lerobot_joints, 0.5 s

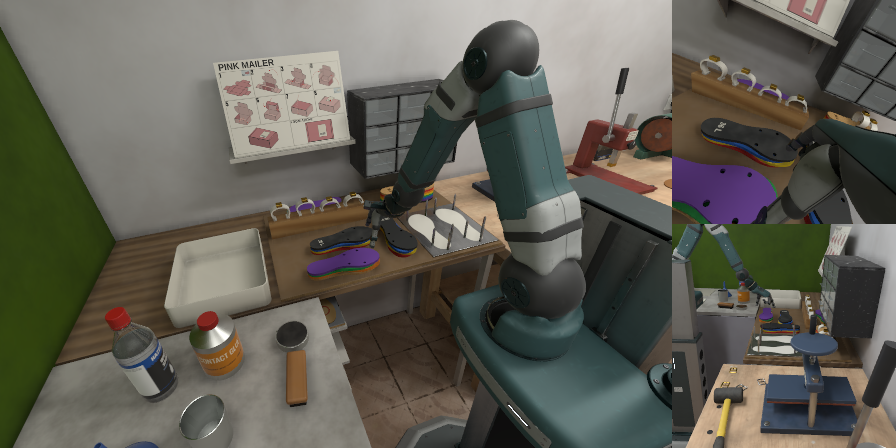R joints 83 21 132 -14 29, 148 -480 1026, 30 -9 -95, -27 -96 0, 69, tips 15 -11 124, 16 104 124, 6 44 75. Torso joints 731. Base. Camera 458 267 1581, -22 -81 -54, -95 30 -6
{"j1.pos": 83.0, "j2.pos": 21.1, "j3.pos": 131.9, "j4.pos": -14.0, "j5.pos": 29.0, "grip.pos": 72, "thumb_x.pos": 15.1, "thumb_y.pos": -10.7, "thumb_z.pos": 123.5, "index_x.pos": 15.6, "index_y.pos": 103.6, "index_z.pos": 124.5, "middle_x.pos": 6.2, "middle_y.pos": 43.6, "middle_z.pos": 74.7, "t1.pos": 731.3, "forward.pos": 0.0, "left.pos": 0.0, "turn_left.pos": 0.0}

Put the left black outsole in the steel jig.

{"j1.pos": 83.0, "j2.pos": 26.2, "j3.pos": 124.4, "j4.pos": -11.5, "j5.pos": 29.1, "grip.pos": 72, "thumb_x.pos": 15.2, "thumb_y.pos": -10.3, "thumb_z.pos": 123.9, "index_x.pos": 15.6, "index_y.pos": 103.2, "index_z.pos": 124.8, "middle_x.pos": 6.2, "middle_y.pos": 43.6, "middle_z.pos": 74.4, "t1.pos": 731.3, "forward.pos": 0.1, "left.pos": 0.0, "turn_left.pos": 0.1}
